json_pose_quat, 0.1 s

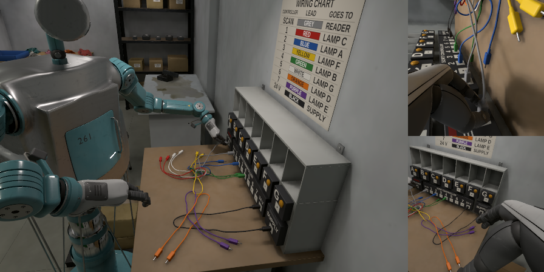R 362 -200 296, -24 46 -85, 82 57 8, 96, tips 15 -12 123, 21 106 124, 4 106 125. L 387 595 59, 60 36 -72, -52 85 -1, 4, tips 16 -33 124, 16 -59 125, 7 -45 63. Base. Camera 683 -536 692, -30 84 -46, 93 36 3
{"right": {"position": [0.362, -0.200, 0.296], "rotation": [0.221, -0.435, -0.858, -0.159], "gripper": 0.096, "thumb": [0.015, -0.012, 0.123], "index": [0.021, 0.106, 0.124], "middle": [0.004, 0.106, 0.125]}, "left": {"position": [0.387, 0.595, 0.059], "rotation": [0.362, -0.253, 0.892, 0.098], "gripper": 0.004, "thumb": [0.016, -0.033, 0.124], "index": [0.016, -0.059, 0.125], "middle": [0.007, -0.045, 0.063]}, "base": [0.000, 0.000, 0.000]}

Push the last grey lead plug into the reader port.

{"right": {"position": [0.362, -0.199, 0.295]}, "left": {"position": [0.393, 0.603, 0.060], "rotation": [0.368, -0.244, 0.892, 0.098], "gripper": 0.000, "thumb": [0.018, -0.067, 0.108], "index": [0.023, -0.024, 0.106]}}
